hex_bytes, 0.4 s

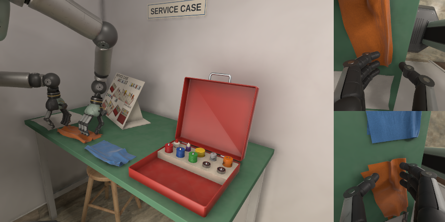R -379 443 978, -18 95 -24, -57 -30 -76, 47, tips 0 -33 145, 23 32 147, 0 32 147, -23 32 147. L -568 426 1032, 0 100 1, -61 1 -79, 44, tips 0 31 145, 23 -30 147, 0 -30 146, -23 -30 147. Base. Camera 481, 1 31 95, 100 -2 0

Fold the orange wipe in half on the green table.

8128058848008008009FC800800800800800800800800800800800800800800800800800800A70800800800800800800800800800800800800800800800
